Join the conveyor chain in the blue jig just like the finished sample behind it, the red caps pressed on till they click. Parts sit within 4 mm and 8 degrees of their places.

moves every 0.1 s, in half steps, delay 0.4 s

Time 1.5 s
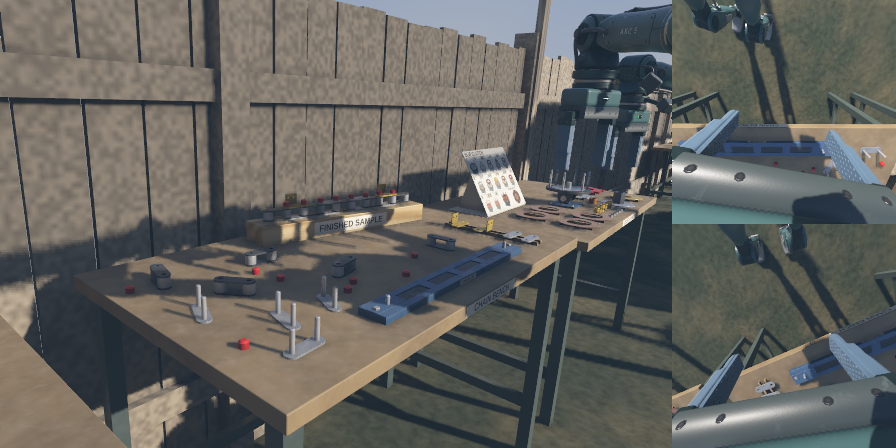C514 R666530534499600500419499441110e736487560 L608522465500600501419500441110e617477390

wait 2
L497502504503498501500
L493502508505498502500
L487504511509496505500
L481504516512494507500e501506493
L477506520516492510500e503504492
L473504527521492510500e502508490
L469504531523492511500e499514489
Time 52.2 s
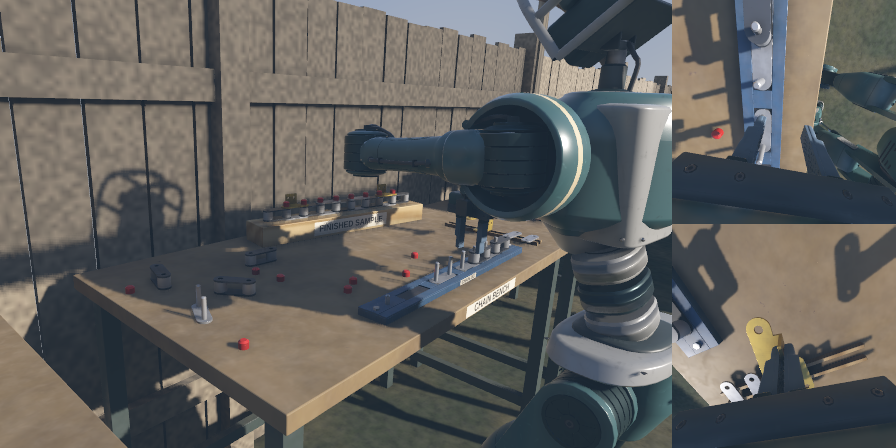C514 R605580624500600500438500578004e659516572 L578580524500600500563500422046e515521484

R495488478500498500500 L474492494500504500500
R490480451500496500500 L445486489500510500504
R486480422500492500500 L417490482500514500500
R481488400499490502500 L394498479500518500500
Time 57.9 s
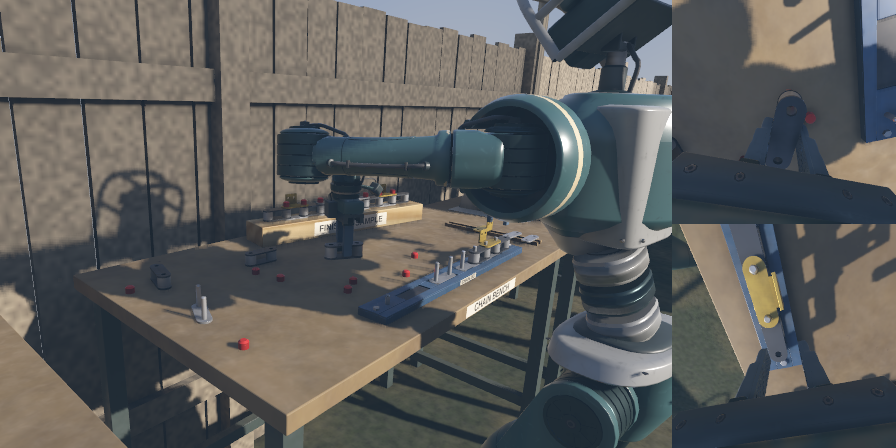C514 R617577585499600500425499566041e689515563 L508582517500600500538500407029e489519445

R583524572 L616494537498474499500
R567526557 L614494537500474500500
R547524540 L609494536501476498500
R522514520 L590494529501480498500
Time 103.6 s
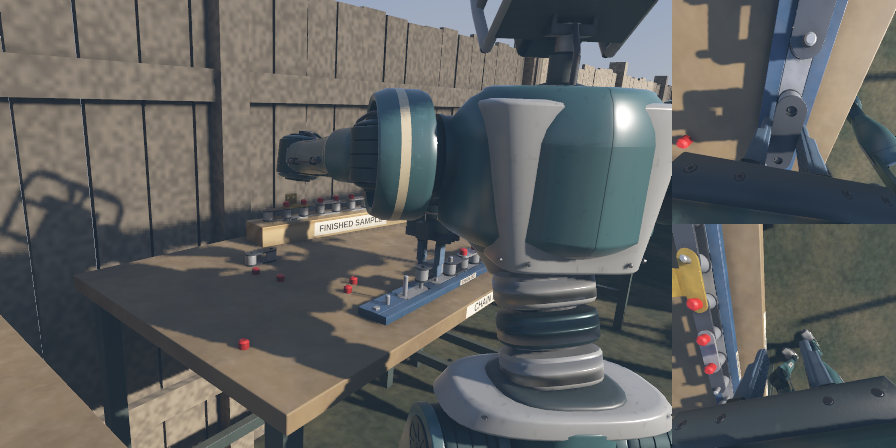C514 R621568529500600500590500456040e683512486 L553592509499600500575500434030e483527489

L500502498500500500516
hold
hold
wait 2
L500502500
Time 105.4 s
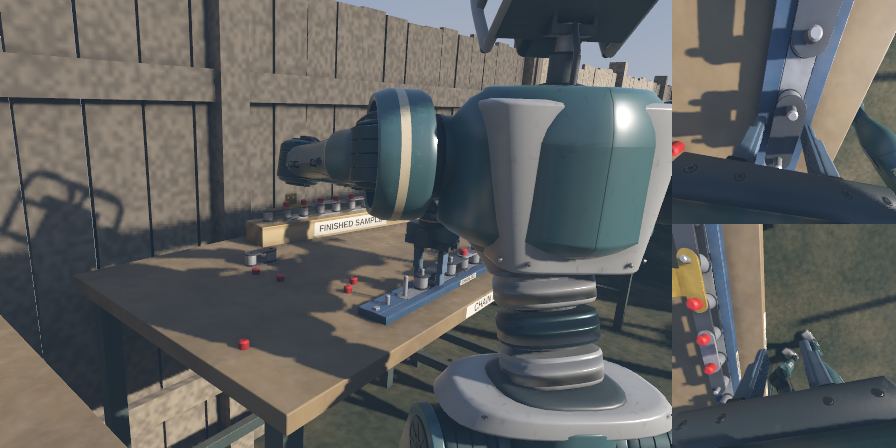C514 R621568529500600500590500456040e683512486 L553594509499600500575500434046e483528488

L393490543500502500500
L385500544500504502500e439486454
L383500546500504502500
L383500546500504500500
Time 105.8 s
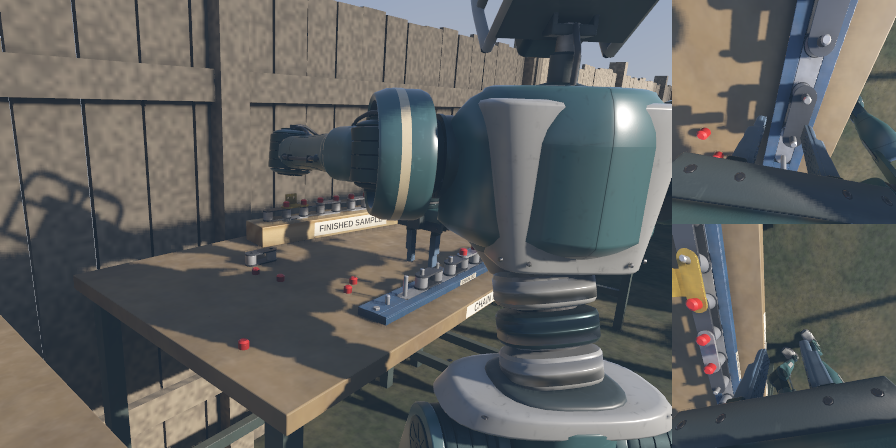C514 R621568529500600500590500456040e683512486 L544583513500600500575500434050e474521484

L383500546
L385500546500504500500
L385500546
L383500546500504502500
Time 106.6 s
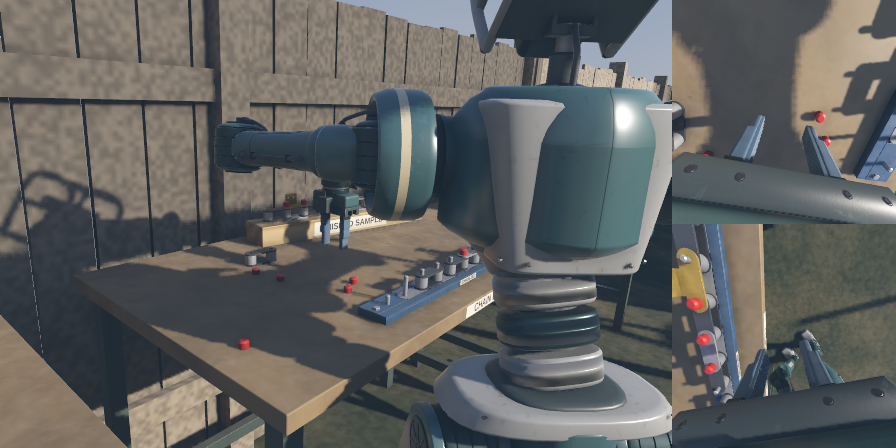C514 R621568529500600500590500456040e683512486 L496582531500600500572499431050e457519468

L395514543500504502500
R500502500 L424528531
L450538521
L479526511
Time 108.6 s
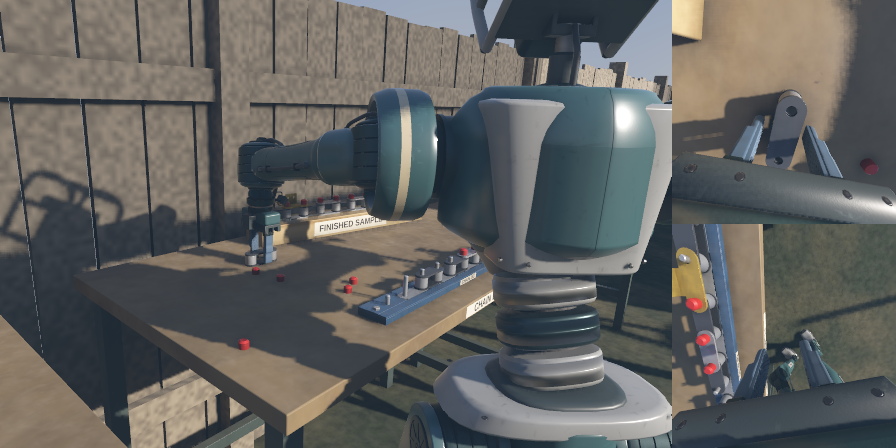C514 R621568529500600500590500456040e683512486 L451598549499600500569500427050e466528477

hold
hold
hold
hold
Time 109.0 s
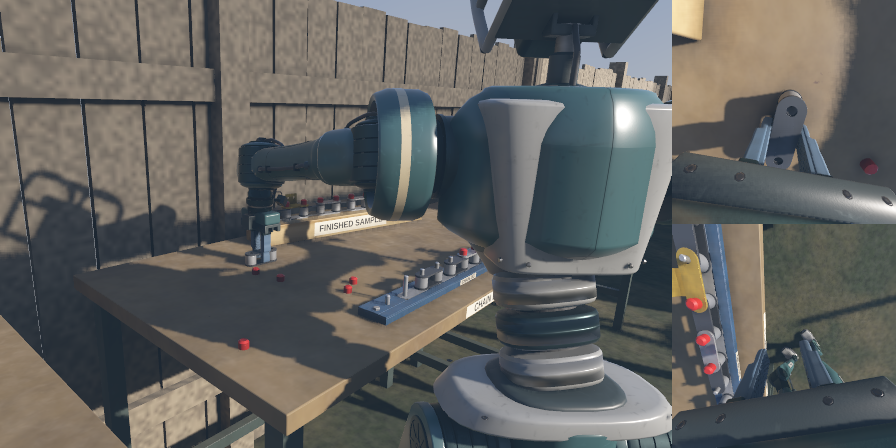C514 R621568529500600500590500456040e683512486 L451598549500600500569500427030e466528477

L500482500
L500460500
L500440500
L500432500
L500438502
L500452500500500502500e494472500
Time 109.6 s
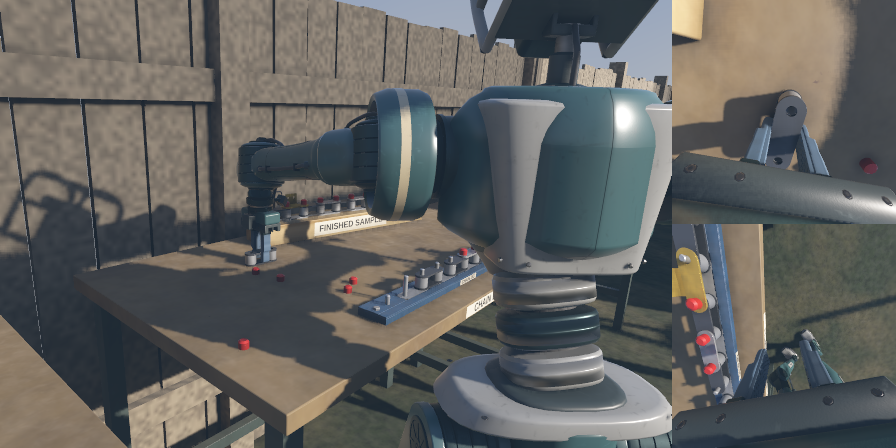C514 R621568529500600500590500456040e683512486 L451596549500600500569500428030e465527476

L500472500
hold
hold
hold
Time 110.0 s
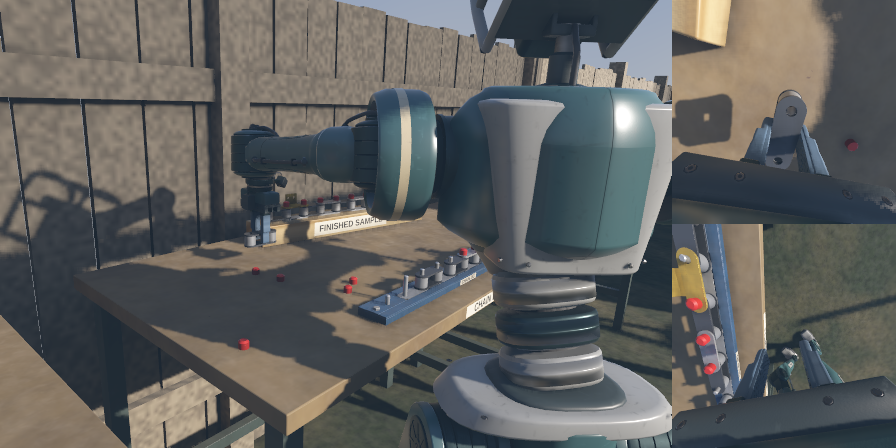C514 R621568529500600500590500456040e683512486 L451584549500600500569500428030e463522475

B501497505
B502493513
B504488523
B506484532
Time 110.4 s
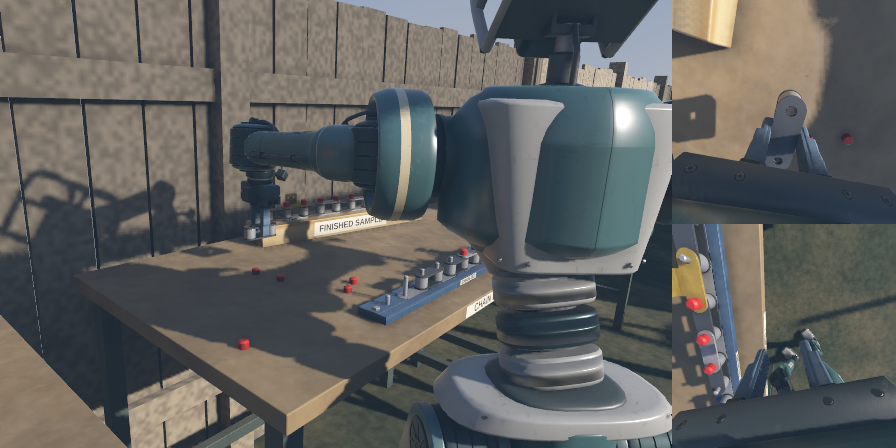C514 R621568529500600500590500456040e683512486 L451581549500600500569500428029e463520475

B508479540
B509475547
B510472553
B512469559
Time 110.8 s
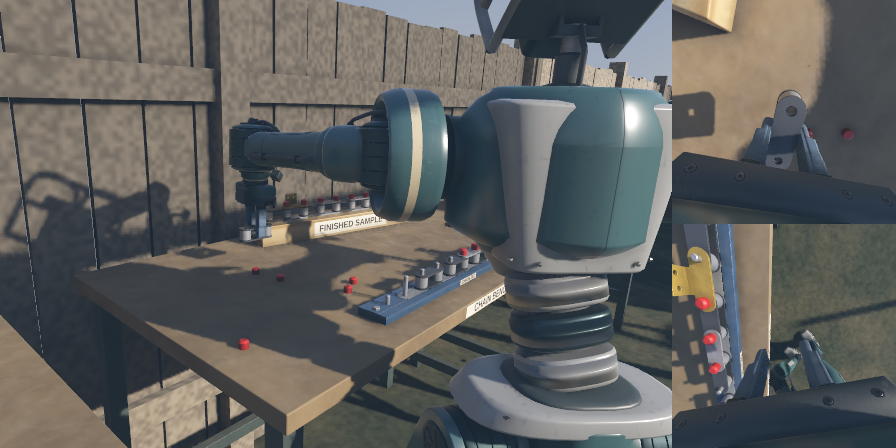C514 R618568533500600500592500460040e682512491 L448581544500600500573500431029e463520472

B513467565
B513466567
B513465567
B514464568
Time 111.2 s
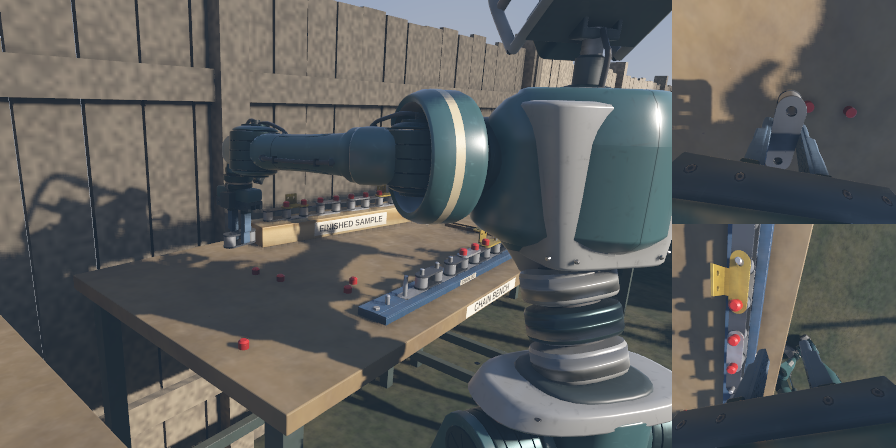C514 R610568543500600500597500474040e680512510 L441581528500600500582500443029e466520460

B514465568
B514466567
B513468563
B511470558
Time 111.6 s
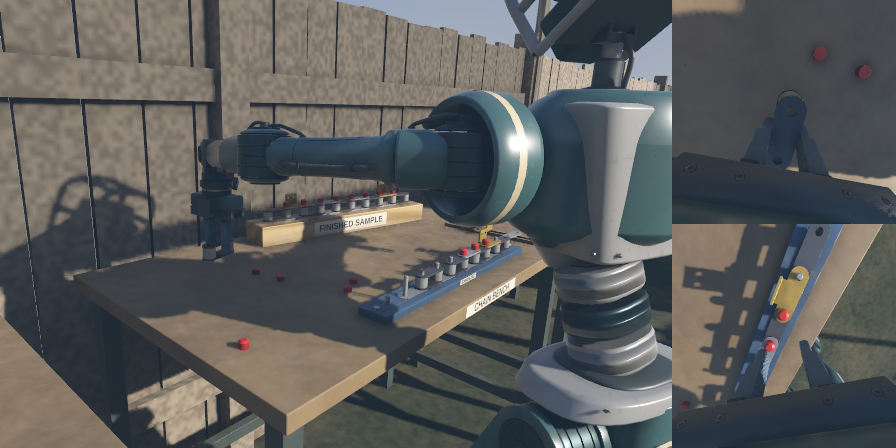C514 R597568555500600500600500495040e672512537 L434581506500600500592500461029e473520444

B510473552
B509476546
B507480538
B505484531
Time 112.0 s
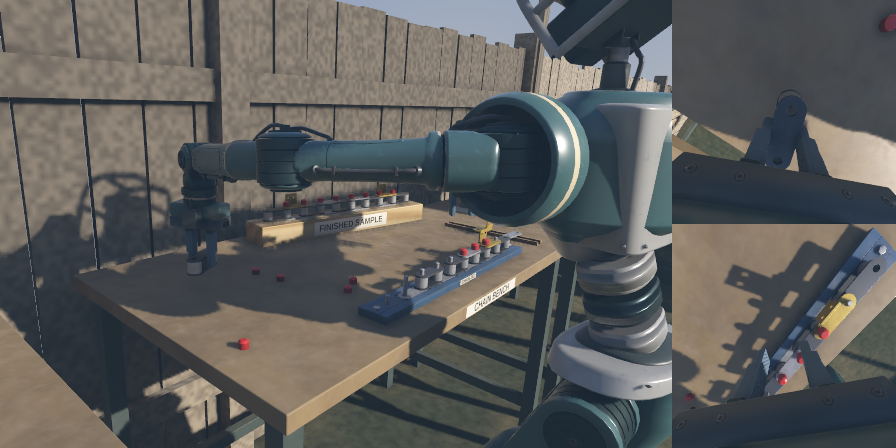C514 R582568564500600500599500515040e659512562 L432581483500600500598500480029e482520430

B504489521
B502494512
hold
hold
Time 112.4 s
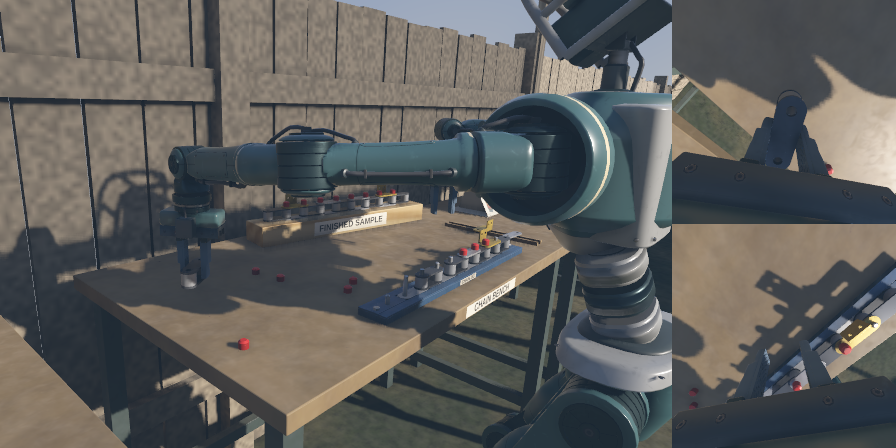C514 R571568568500600500596500528040e647512577 L433581468500600500600500493029e491520422

hold
hold
R517496519500508500500 L525488507500506500500
R537492542500518500485 L556478515500512500500
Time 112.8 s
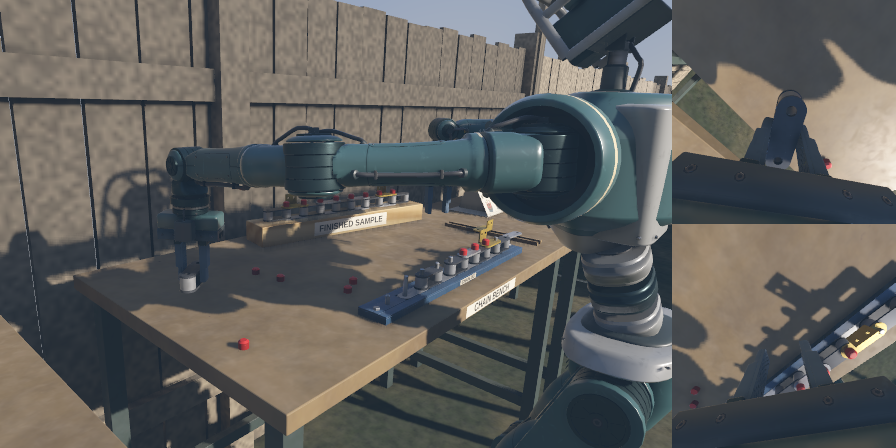C514 R568568569500600500595500531040e643512581 L434581464500600500600500497029e494520419

R557498564500528500500 L587476522500518500500
R569508581500534500500 L609484529500522500500
R576516588500538500500 L617490532500524500500
R580520592500540500500 L621494534501526499500
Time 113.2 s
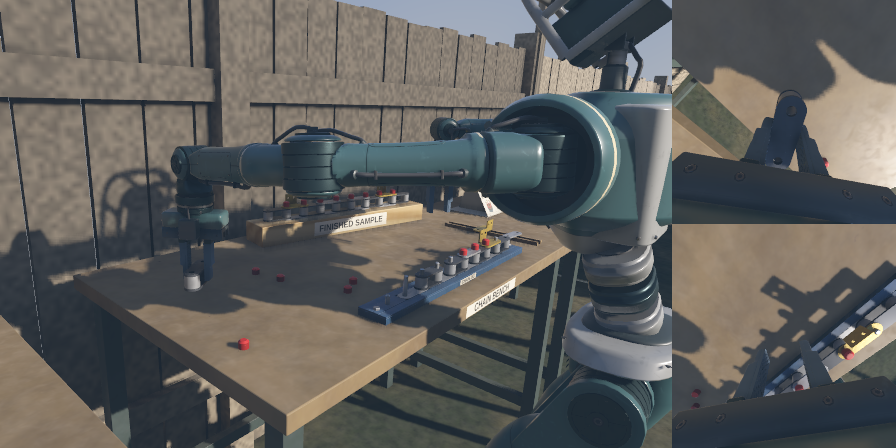C514 R571567572500600500596500527040e644512581 L437580465500600500600500493029e494519417

R580522590500540500500 L623496535500526497500
R578522591501540499500 L624496534500526497500
R578520591501538499500 L624496534501526499500
R577522589501538499500e532500491 L623498533500526500500e496496522
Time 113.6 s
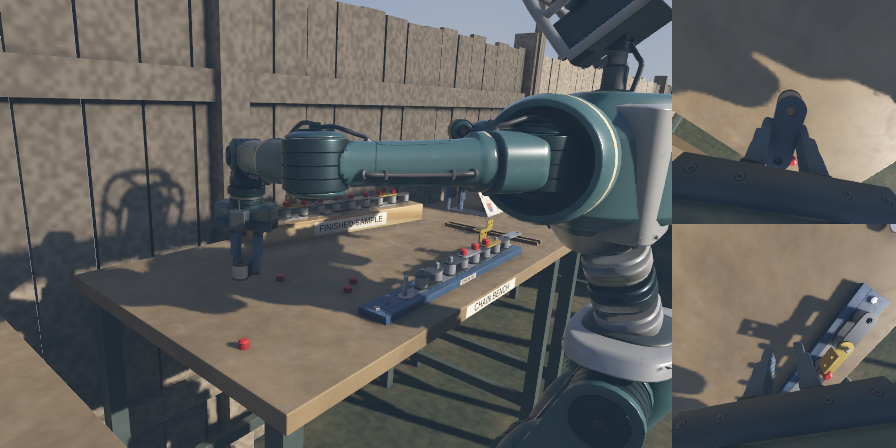C514 R586569590500600500600500500025e659514581 L461577472499600500597501477029e495517406

R578522591501540499500e523498493 L624498534499526499500e494492535
R578522591501538501500 L623498536500526497500
R578526591500538500500 L621502534500526497500
R572526584501536499500 L614504532500524500500
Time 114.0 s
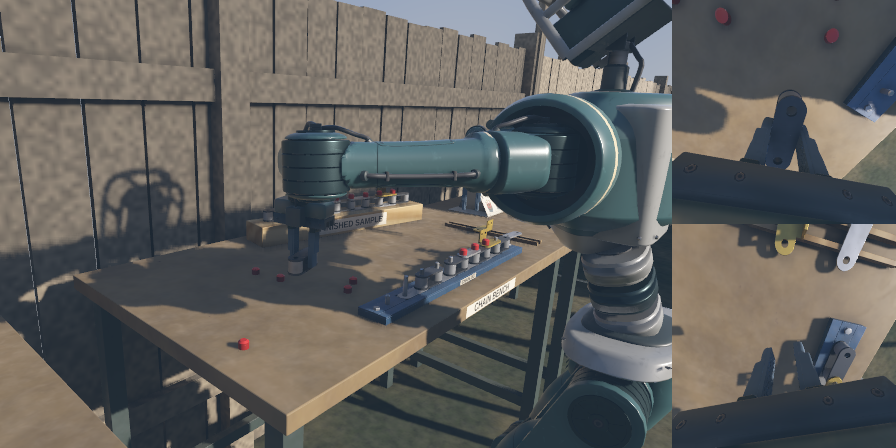C514 R605575612500600500594500467025e672516578 L491577480499600500590501456029e495517406

R556526566501528499500 L593508527500520500500
R538526546501520499500 L567512518500514497500
R518516524503510500500 L535508509500508497500
R504504507 L510502502
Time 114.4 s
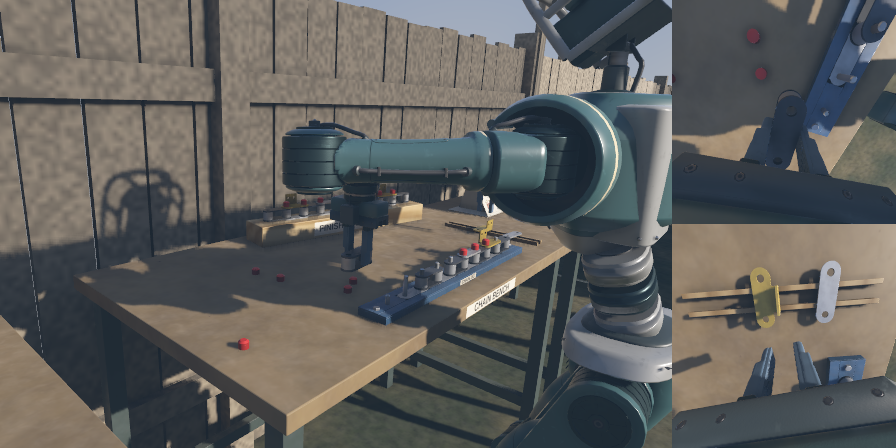C514 R620580630500600499583500444025e673517577 L514578487499600500581500441029e494517414

hold
R500500500 L500498500
R500502500 L501498499
R497512500 L512500487
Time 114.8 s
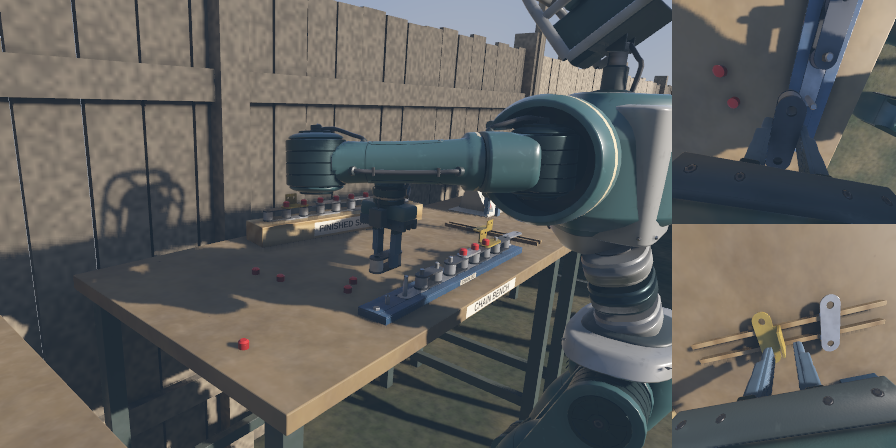C514 R628584638500600500575500434025e671518578 L527580491500600500575500434029e494519424

R494524502 L523500474500498500500
R496536501499498499500 L526504472
R499542501 L523508474500498500500
R500536500 L515510484
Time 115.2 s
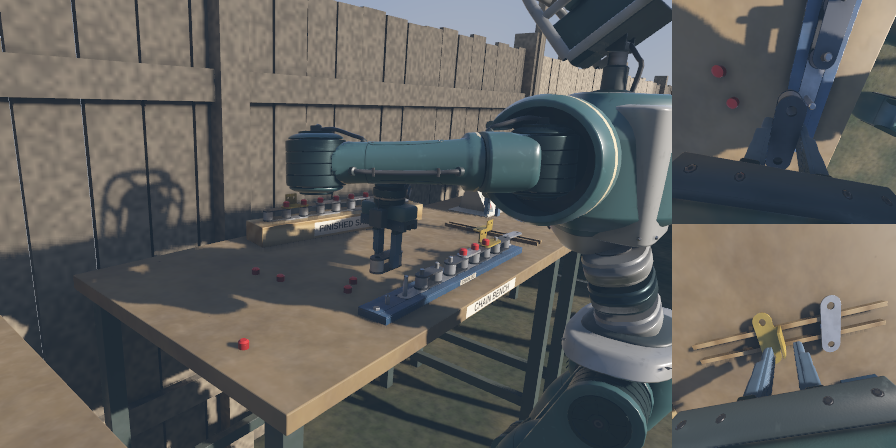C514 R627585639500600500575500434025e671519578 L527580490500600500575500434029e494519424

R500522500500500500475 L505510493
R500510500 L501512499
L500518500
R500500500 L500524500
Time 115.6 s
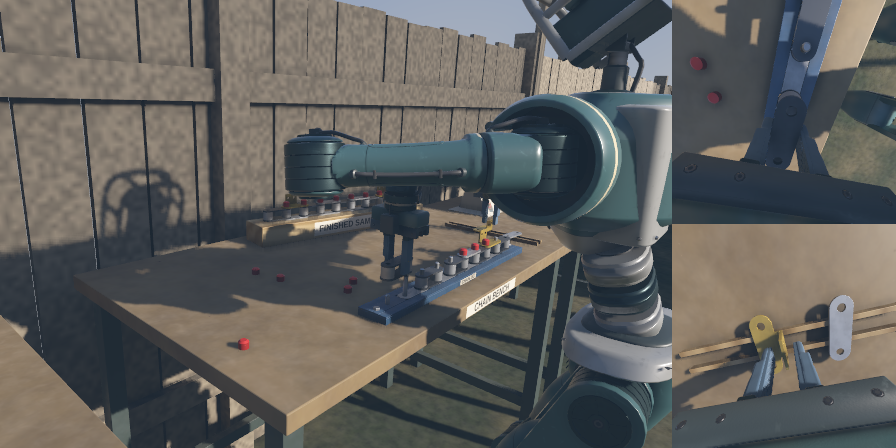C514 R627592639500600499576499435025e668521578 L532582485500600500576500435029e494520421

L500530500
L501536501e501510504
L501536501
L500526500
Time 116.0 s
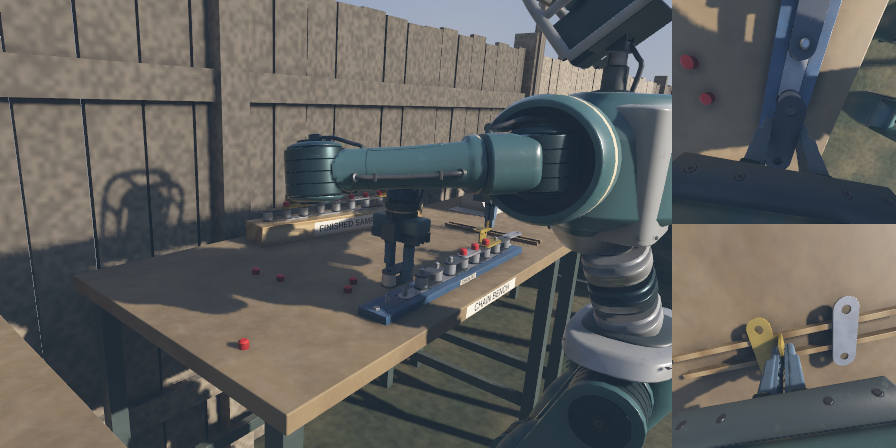C514 R627594639500600499576499434004e667522579 L532586484500600500576500435029e494522421

L500516500
L500508500
hold
hold
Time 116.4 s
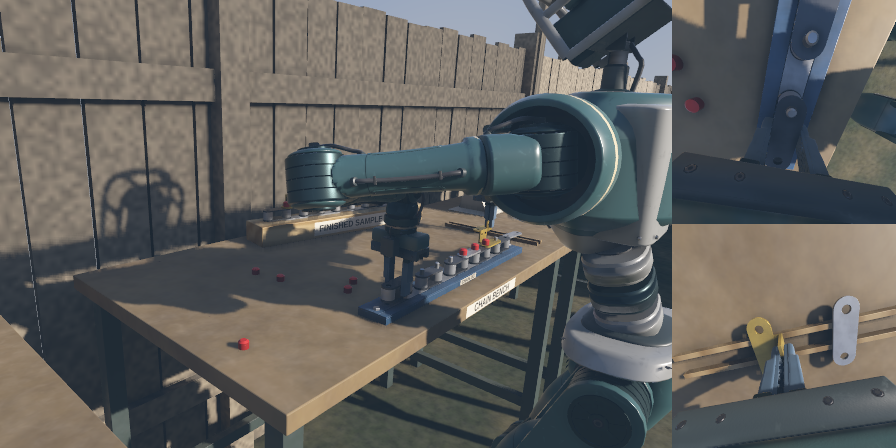C514 R627594639500600499576500435003e668522579 L532593484500600500576500435029e494525422

L500498500
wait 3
R496476493500496500500 L500500500500500500516
R487454482500488500500
R469446456500470500500
R449454430500454500500
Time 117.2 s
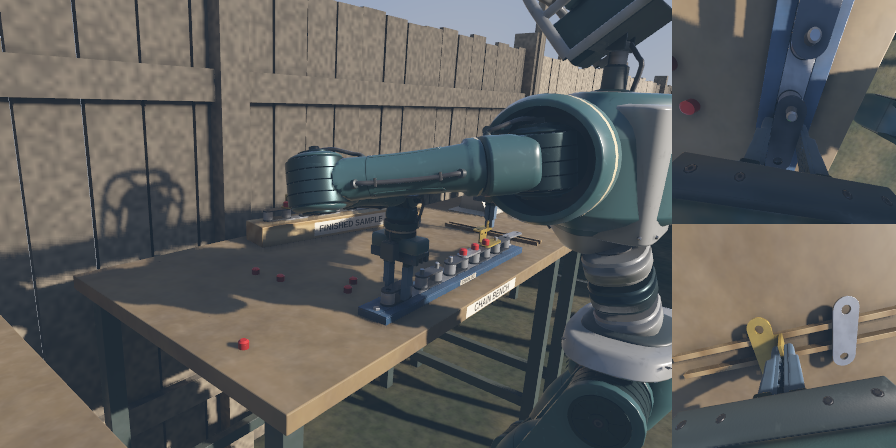C514 R627594639500600499576500434003e668522579 L532595484500600500576500435030e494526422

R440468417499444501500
R437480411499440501500 L500494500
R436490410499440501500 L500476500
R436494410499440501500 L495456497
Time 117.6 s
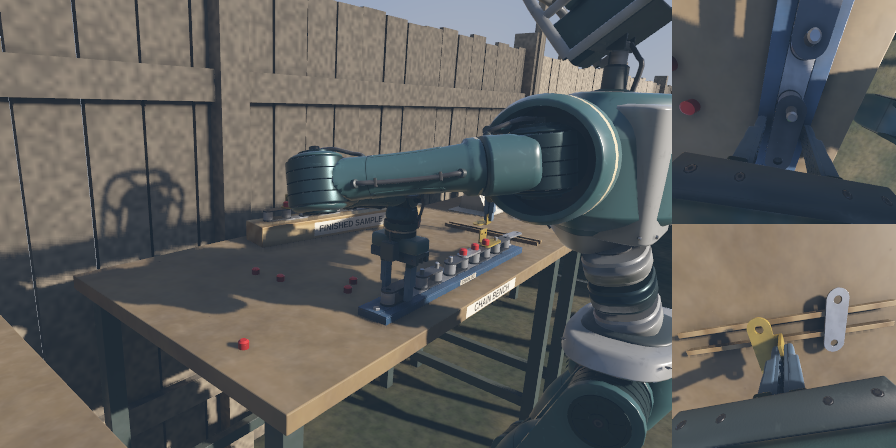C514 R623587634500600500583500444003e671519578 L532595484500600500576500435046e494526422

R437496411497440500500 L480452486500504500500
R436498410497440500500e474494510 L460458474500508500494
R437498411499440501500 L435476457500514500500
R434496411499440501500 L413490444500520500500
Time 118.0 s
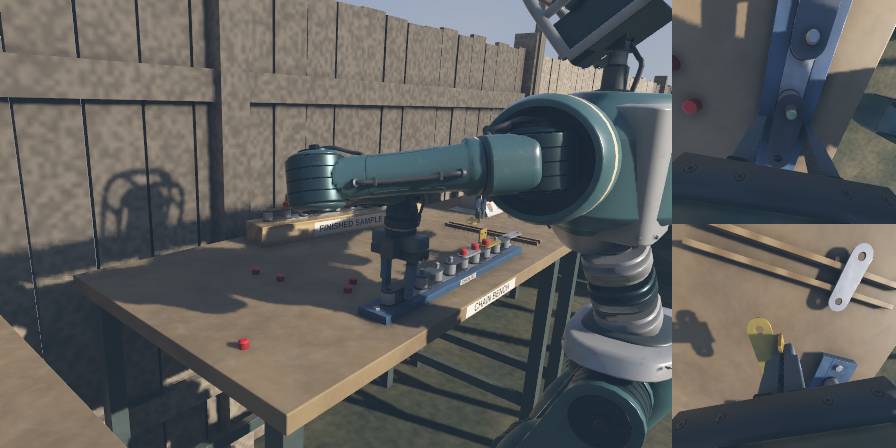C514 R610582615500600501599500485003e674518577 L532592484500600500576500435046e494525422

R436496410500440500500 L406500439499520501500
R437496411500440500500 L406502439499520501500
R439496413499440501500 L406504439500520500500
R437498411497440500500 L404504438500522500500
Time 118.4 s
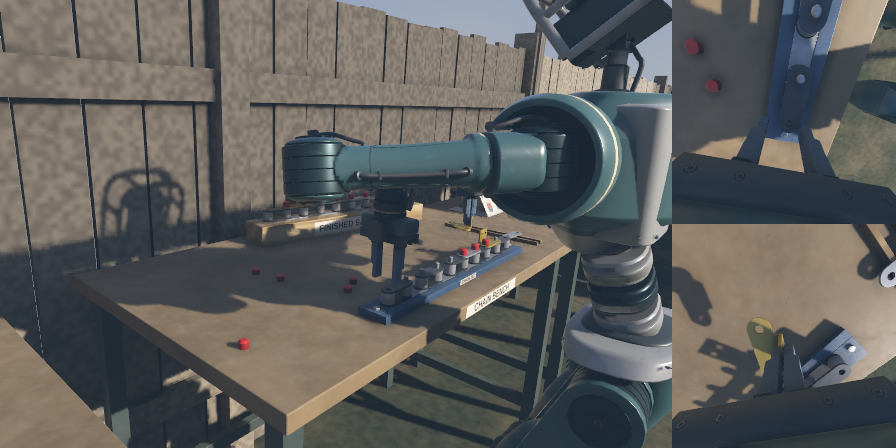C514 R594581593500600500593500536003e666518579 L521584477500600500570500429040e495519405

R439498413497442500500e427496506 L407506438499522501500
R437496411499442501500 L406506439500522503500e521490454
R436494413500440500500 L406506439501522501500
R436496413500440500500 L406508439500520500500
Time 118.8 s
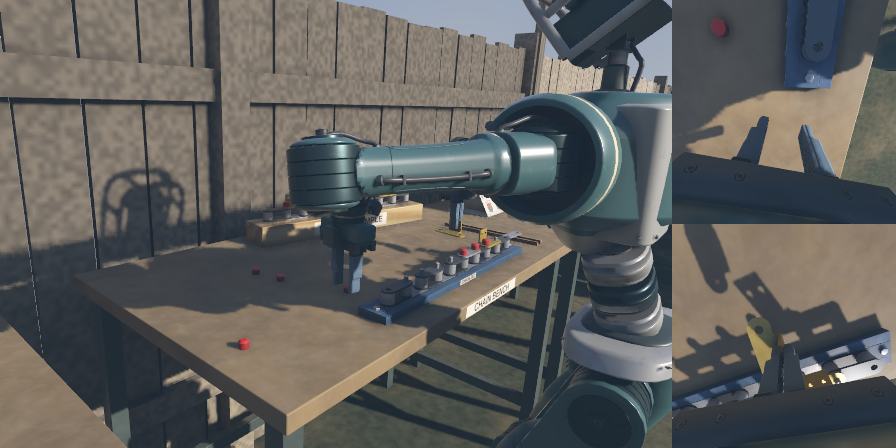C514 R582580575500600500571500570003e657518581 L503584465500600500560500420040e499519391

R437500411499440501500 L408514442499520501500
R439498413499442501500 L415518447499520501500
R439496413499442501500 L435522457500516500500
R436496413499440501500 L458526471500510500500
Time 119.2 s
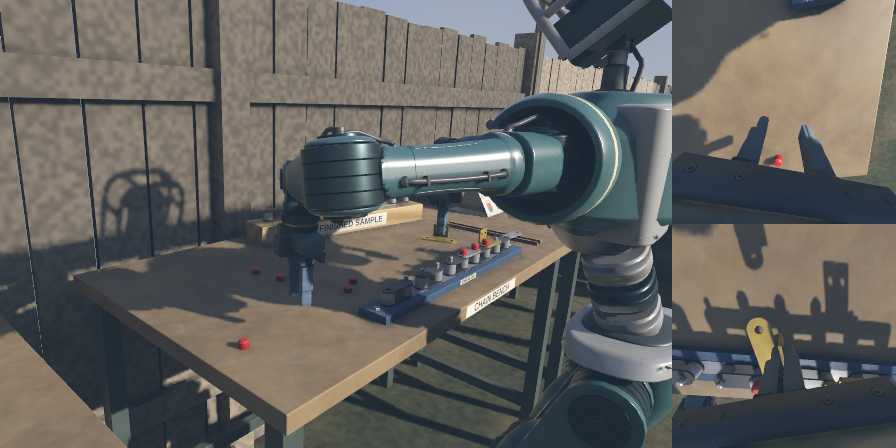C514 R568580556501600500533500594003e639517581 L482585451500600501546501411040e504517380

R436496413499440501500 L480518486
R437496411500440500500
R440496414500442500500
R441496419499444501500
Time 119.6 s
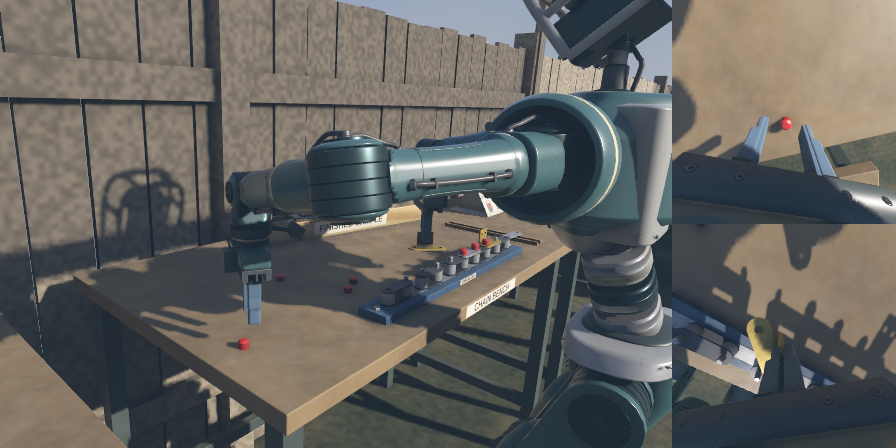C514 R555579536500600500488500599003e618518576 L465589439501600500534500406040e505518378

R451496433499454501500
R463498450499466501500
R480498475499482501500
R496500493
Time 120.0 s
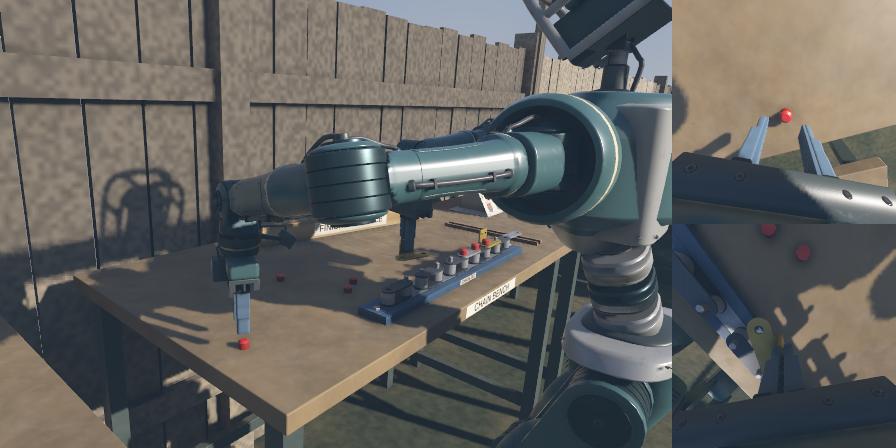C514 R541579517501600500445500583003e598519564 L462591437500600500532500405040e505519378

R500500500
hold
R503498497 L500502500
R515500490 L501512499
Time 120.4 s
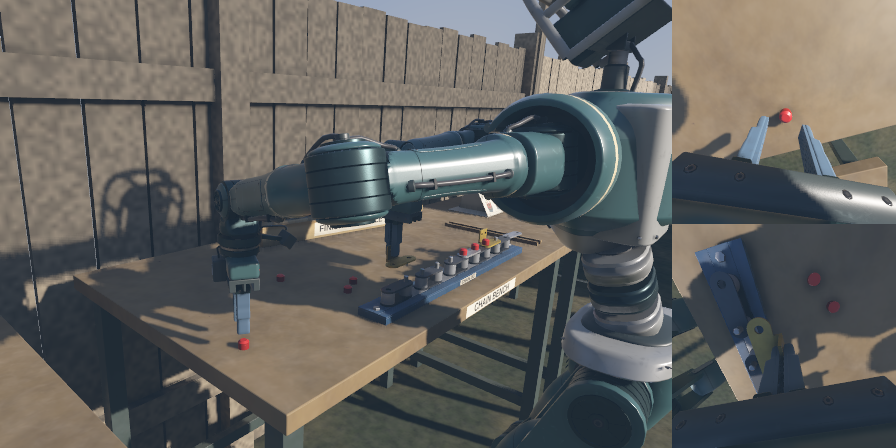C514 R533578505500600500425501566003e589519555 L462591437500600500532500405040e505519378

R527502479 L503522497
R531504475 L504532499
R528506478499500501500 L501538501
R518510487 L500532500
